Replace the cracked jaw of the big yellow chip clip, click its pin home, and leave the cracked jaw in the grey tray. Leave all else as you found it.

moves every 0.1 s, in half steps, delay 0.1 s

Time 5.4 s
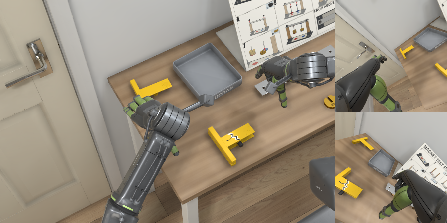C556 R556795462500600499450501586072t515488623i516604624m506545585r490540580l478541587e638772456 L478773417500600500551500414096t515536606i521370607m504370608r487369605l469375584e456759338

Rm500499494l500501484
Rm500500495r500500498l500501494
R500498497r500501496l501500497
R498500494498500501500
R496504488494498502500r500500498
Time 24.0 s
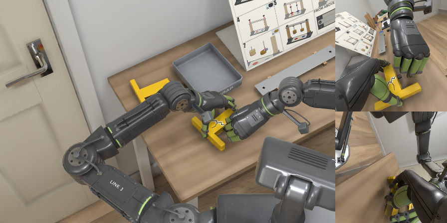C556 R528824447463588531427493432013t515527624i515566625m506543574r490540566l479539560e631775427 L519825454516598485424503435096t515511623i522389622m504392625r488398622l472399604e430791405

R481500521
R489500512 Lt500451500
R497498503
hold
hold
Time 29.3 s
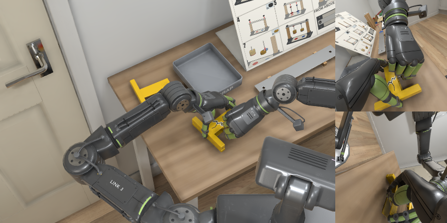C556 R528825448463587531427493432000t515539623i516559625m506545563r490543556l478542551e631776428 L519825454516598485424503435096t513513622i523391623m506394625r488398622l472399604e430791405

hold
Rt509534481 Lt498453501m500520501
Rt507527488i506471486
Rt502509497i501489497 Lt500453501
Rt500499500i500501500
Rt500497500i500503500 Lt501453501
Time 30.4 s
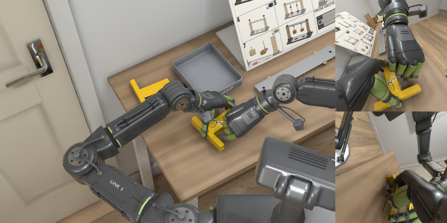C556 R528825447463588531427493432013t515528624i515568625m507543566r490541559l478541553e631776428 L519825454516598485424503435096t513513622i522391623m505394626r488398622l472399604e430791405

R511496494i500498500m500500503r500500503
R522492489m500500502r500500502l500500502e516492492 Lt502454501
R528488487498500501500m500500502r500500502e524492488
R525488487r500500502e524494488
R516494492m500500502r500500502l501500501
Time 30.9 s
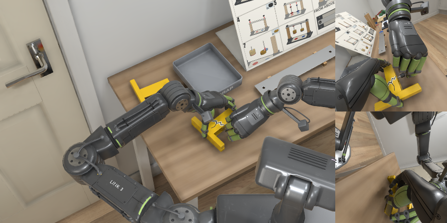C556 R533823445463588530427492432013t515527625i515567625m507543572r490541564l478539558e636775425 L519825454516598485424503436096t515513622i521391623m504394626r488398622l472399604e430791405

R507498496m500500502
Rr500499501l500500501
hold
hold
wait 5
R487502500
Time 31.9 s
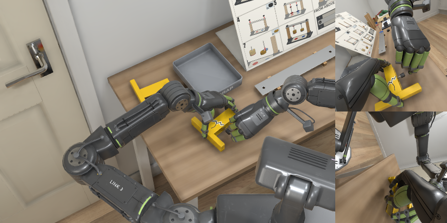C556 R534823445463588530427492432013t515527625i515567625m507543574r490540566l478539559e637775425 L519825454516598485424503436096t516513623i521391623m504394626r488398622l472399604e430791405

R474504503502500499500
R470504511
R472502520
R476502522
R484500518
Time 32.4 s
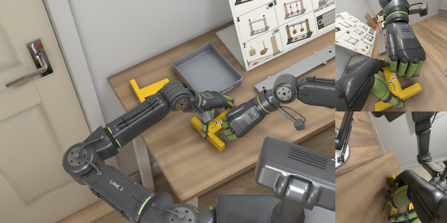C556 R526824449463588531427493432013t515527625i515567625m507543574r490540566l478539559e629776428 L519825454516598485424503436096t516513623i521391623m504394626r488398622l472399604e430791405

R492498509
Li498538505m501520501
R502498499
hold
hold
hold
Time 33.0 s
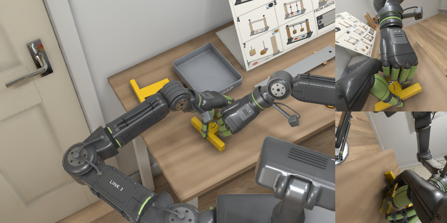C556 R525825450463588531427493432013t515527625i515567625m507543574r490540566l478539559e627777429 L519825454516598485424503436096t516513622i521391623m504394626r488398622l472399604e430791405

Lt499453501
hold
R504498499
hold
R502498499
hold
Rt500506500i500496500
hold
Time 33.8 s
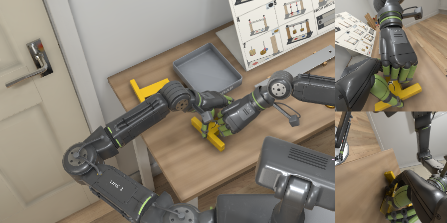C556 R525825450463588531427493432009t515530625i515565625m507543574r490540566l478539559e628777429 L519825454516598485424503435096t515513622i521391623m504394626r488398622l472399604e430791405

Rt500506500i500495500
Rt500506500i500495500
Rt500505500i500495500
Rt500505500i501495500
Rt500505500i500499500
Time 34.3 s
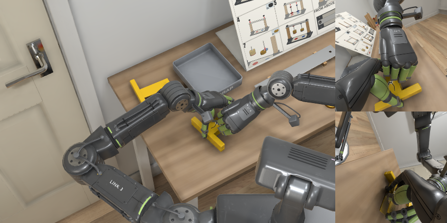C556 R525824450463588531427493432000t515538625i516560626m507543574r490540566l478539559e628777429 L519825454516598485424503435096t515513622i521391623m504394626r488398622l472399604e430791405

Rt500506500
Rt500504498i501494498
Rt501508496i502490497m500500498r500501498l501500498
Rt501511495i502487496m500500497r500500497
Rt500506497i501491497m500500497r500500497l501500497
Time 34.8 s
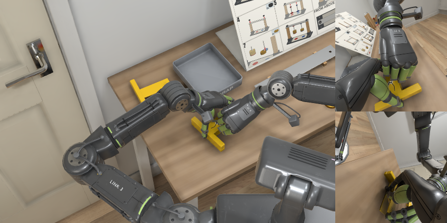C556 R525825451463588531427493432000t516541624i516558625m507543571r490540563l479539557e628777429 L519825454516598485424503435096t516513622i521391623m504394626r488398622l472399604e430791405

Rt500504498i501493498m500500497r500500497 Lt499453501i499539505
Rt500503499i501495499m500500497r500500497l500500498
Rm500500497r500500497l500500498
Rm500500497r500501498
Rm500501498l500501499
Rt500505499i501494498r499501499l500501499
Rt500506498i501493497m500501499r499501498l500501499
Rt501511496i502488495m500500499l500501499
R503498497t501514494i503485494m500500498r500501498l500501498
R505498496t501515494i503483493m500500498
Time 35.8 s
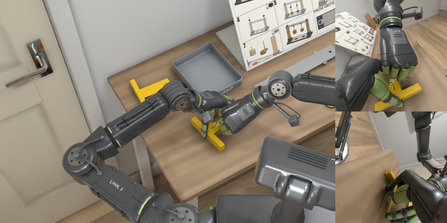C556 R525825451463588531427493432000t516542623i516557625m507544566r490542558l478541553e628777429 L519825454516598485424503435096t515513622i522391623m504394626r488398622l472399604e430791405

R506496492t502517493i504481492m500500498r500501498
R510496490t502519492i504478491l500500499
R510498487m500500499r500501499e507492496
R511500486t500518492
R511498486t503518492
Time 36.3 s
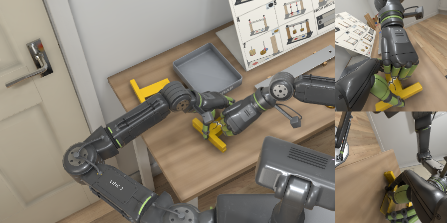C556 R526824449463587531427493432000t514543623i516557625m507545563r490543556l478542551e629776428 L520825454517597485424503436096t519513623i522391623m505394626r488398622l472399604e430791405

R510498487
hold
hold
R507498489 Lt493453501m501519501
R508498488t505519492i504479490m500501499
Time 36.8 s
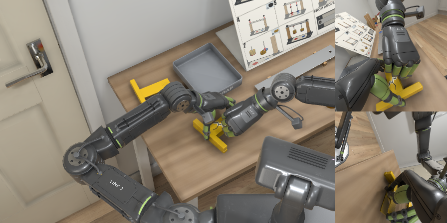C556 R527824448463587531427493432000t514543623i516556625m507545563r490543556l478542551e630776428 L520825453517597485423503436096t520513623i523391623m506395626r488398622l472399604e430791405

hold
R507500489t506516493i504480491
Rt504511495i503483492 Lt492452501
Rm500499501
hold
hold
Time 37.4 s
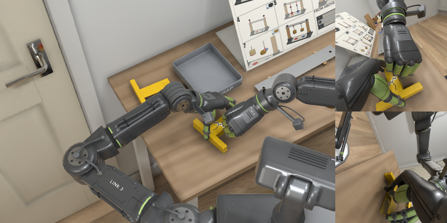C556 R527824448463587532427493432000t512548621i516556625m507545563r490543556l478542551e631775428 L520825453517597485424503436096t519513622i523391623m506395626r488398622l472399604e430791405

R502498499500500500500
hold
Rt505508497i503484494 Lt492452501
Rt504503499i502490496m499500501r500500501l501500501
R502498499500500500500t504498501i501494498m499500503r500499503l501499502
Rm500499504r500499504l501499503
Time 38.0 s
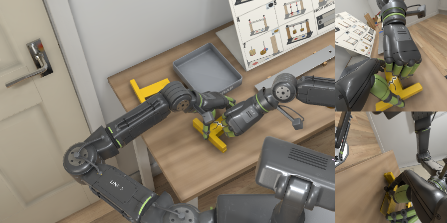C556 R527824449463587532426493433000t513547622i516556625m506544565r490542558l478541553e630775428 L520825454516598485424503435096t517514622i523391623m506394626r488398622l472399604e430791405

Rt503499501m500499504r500499503l501499503
Rt503499500i501495498r500499502
Rt502499500m500500502
Rt502496500i501498499r500499501l500500501
Rt502489501i500504500m500500502r500500502l500500502
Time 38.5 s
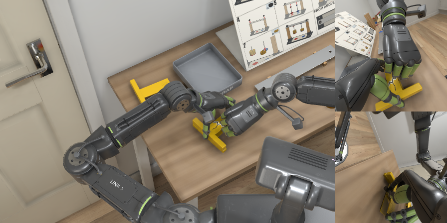C556 R527824449463587532426493433000t514544622i517556625m506543569r490541561l479540555e630775428 L520825454516597485424503435096t517514622i523391623m506394626r488398622l472399604e430791406

Rt501482502i499511501m500500502r500500502
Rt501483502i499511501m500500502r500500502
Ri499509501m500500502r500500502l500500502
Ri499504500m500500502r500500502
Rt500499500m500500502r500500502
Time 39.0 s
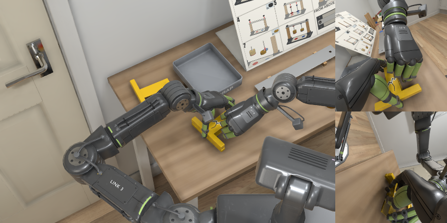C556 R527824448463587532426493433015t515526624i515569626m507543573r490541565l478540558e630776428 L519825454516598485424503435096t514514622i522391623m506394626r488398622l472399604e430791405

Rm500500502l500499501
R509498492499498498500t500501500r500499501 Lt498452502
R522496482499496498500i500499500
R529494479
R530492483
R522494489499500498500
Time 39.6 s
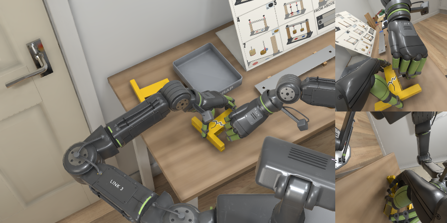C556 R533823445463588531427493431014t515527624i515568626m507543574r490540566l478539559e636775425 L519825454516598485424503435096t514514622i522391623m506394626r488398622l472399604e430791405

Lt499452502
hold
hold
Lt500452502m500520501
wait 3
Lt501452502m500520501
hold
hold
R487504497501502502500
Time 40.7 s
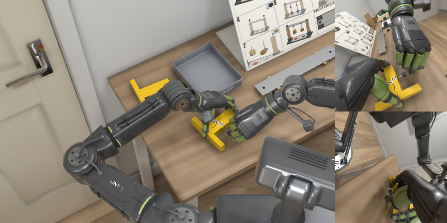C556 R534823444464588530427493431014t515527624i515568626m507543574r490540566l478539559e636775425 L519825454516598485424503436096t515514622i522391623m505394626r488398622l472399604e430791405

R473508499
R472508507501502502500e478500511
R479504515e479500509 Lt502452502
R488500510e487500506
hold
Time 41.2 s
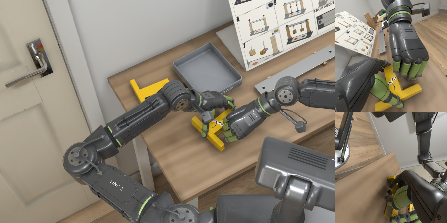C556 R528825447463588531427493432014t515527624i515568626m507543574r490540566l478539559e631776427 L519825454516598485424503436096t515514622i522391623m505394626r488398622l472399604e430791406

hold
hold
Rt500503500i500496500
hold
Ri500496500
Rt500503500i500495500
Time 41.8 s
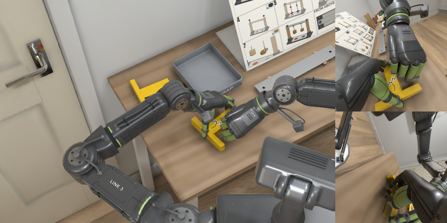C556 R528825447463588531427493432010t515529624i515565626m507543574r490540566l478539559e631776427 L519825454516598485423503436096t515514622i522391623m505394626r488398622l472399604e430791405

hold
Rt500503500i501495500
Rt500503500i501495500
Ri501495500
Rt500503501i500499500
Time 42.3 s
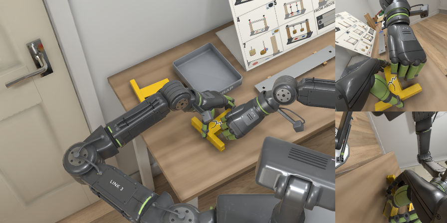C556 R528825447463588531427493432003t515533624i516559626m507543574r490540566l478539559e631776427 L519825454516598485424503436096t515514622i522391623m505394626r488398622l472399604e430791405

Rt500503500
Rt500502499i501494498
Rt501505498i502489497m500500498r500501498l501500499
Rt501509497i503484495m500500497r500500497l501501497
Rt501510497i502486495m500500497r500500497
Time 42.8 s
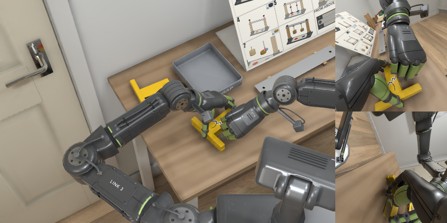C556 R528825447463588531427493432002t515534624i517558626m507544573r490540565l479539559e631776427 L519825454516598485424503436096t516514622i522391623m505394626r488398622l472399604e430791405

Rm500500497r500500497l501500497
Rt501511497m500500497r500500497l500500498
Rm500500497r500500497l500500498
Rm500500497r500500497l500500498
hold
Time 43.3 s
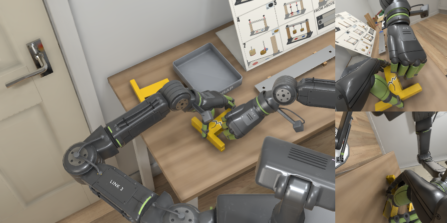C556 R528825447463588531427493432001t515534624i516557626m507544566r491540558l479540553e631776427 L519825454516598485424503436096t516514622i522391623m505394626r488398622l472399604e430791405

Rm500500497r500501497l500501498
hold
Rt502517493i503480492m500501498
Rt503526489i505472487m500501498r499502499l500501499
R505498496i506471486
R506498495t504526489
R506498492m500500499
R510498490r500501499
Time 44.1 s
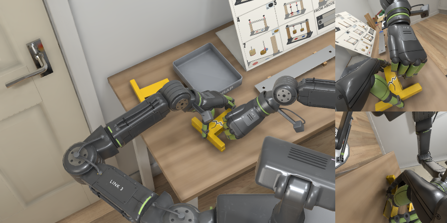C556 R528825446463587531427493433001t514535624i516556626m507545563r490543556l478542551e632776427 L519825454516598485424503436096t517514622i522391623m505395626r488398622l472399604e430791405

R511498488
R510498490
R507498489
hold
hold
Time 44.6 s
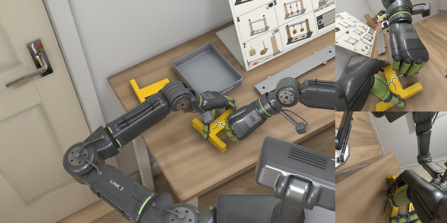C556 R529825445463587531426493433001t514535624i516556626m507545563r490543556l478542551e633775427 L519825454516598485424503436096t519514622i522391623m505395626r488398622l472399604e430791405

hold
R502498499
Rt505524490i505474488 Lt497456502i498536505m501517501
Rt504521492i504478490 Lt497465503i498531505m501514501
Rt504518493i504481492 Lt496474504i498525505m501512501
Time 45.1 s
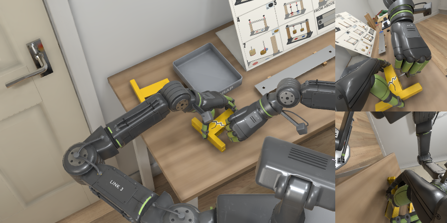C556 R530825445463588531427493432001t515535624i516556626m507545563r490543556l478542551e633775426 L519825454516598485424503435096t517514622i521392623m505395626r488398622l472399604e430791405

R502498496t503516494i503482493 Lt496480504i499521505m501510501
R505498493t502515495i499483493 Lt496482504i499518505m501508501
R508498488t502514495 Lt496484504i499516505m500507501
R513498484t505513496i499485494 Lt497485504i499514504m500506501
R515498480i500487495 Lt498485504i499513504m500505501
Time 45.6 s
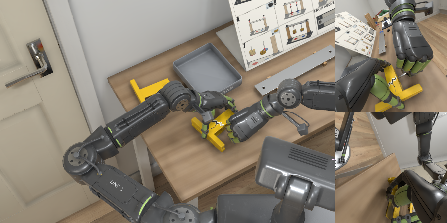C556 R531825443463588531427493432001t514534624i518556626m507545563r490543556l478542551e635775426 L519825454517598486424503435096t515517621i522392623m505395626r488398622l472399604e430791405

R513498481 Lt499486504i499511503m500504500
R510498487t504513496i501488496 Lm500503500
R506498492t502513496 Lt500486504i499509503
Rt502514496
Rt501514496
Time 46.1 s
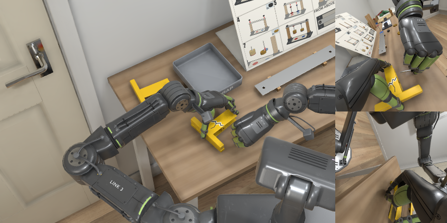C556 R533825440463588531427493432002t517533624i516556626m507545563r490543556l478542551e638775424 L519825454517598486424504435096t515518621i522393624m505396626r488398622l472399604e430791405

Lm500503500
Li498510503
Lt500487503
L502498499
L502492499
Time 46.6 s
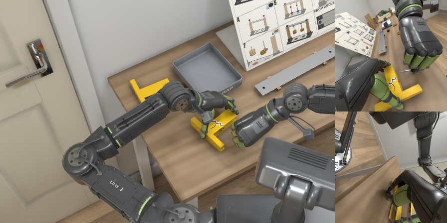C556 R533825440463588531427493432002t517534624i516556626m507545563r490543556l478542551e638775424 L519825454516598486424503436096t516515622i521391623m504394626r488398622l472399604e430791405

L502482499
L502470499
R502498496 L502462499m501507501
L500462500
L494472515500494500500
